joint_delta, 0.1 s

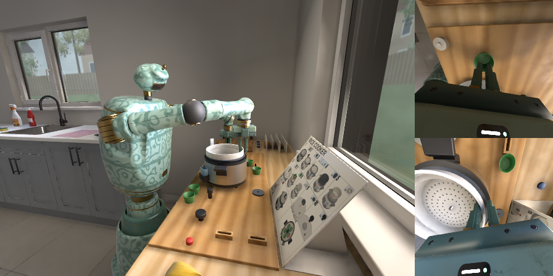R joints 113 -6 -99 55 -107 106 -79, 564 58 174, 0 2 -100, 97 26 0, 15. L joints 116 79 -115 108 118 -95 -48, 438 433 76, 0 0 -100, 97 -26 0, 9. Torso joints 252. Base. Camera 615 -840 457, -24 94 -24, 97 24 -3

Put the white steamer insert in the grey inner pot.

R498499500500500498502501 L500500500500501499500501 B500500500
